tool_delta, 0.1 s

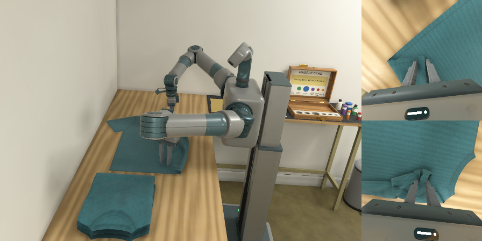R 9 933 1931, 9 100 0, 1 0 100, 26. L -19 959 1487, 0 100 0, -88 0 48, 30. Base. Camera 977, 3 44 90, 100 -6 0

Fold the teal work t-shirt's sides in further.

R503503511 L500499501499500499494 B500500500
